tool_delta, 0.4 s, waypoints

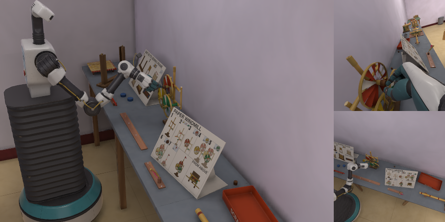R -35 865 1935, 77 56 30, 36 0 -93, 0, tips 15 37 125, 16 56 125, 7 44 74, -10 40 66, -21 39 59. Base. Camera 1917, 0 47 88, 100 -1 0

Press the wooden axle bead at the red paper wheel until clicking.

R508502458501500499525t500486499i498522500m500500500r500500500l500500499 B501500501
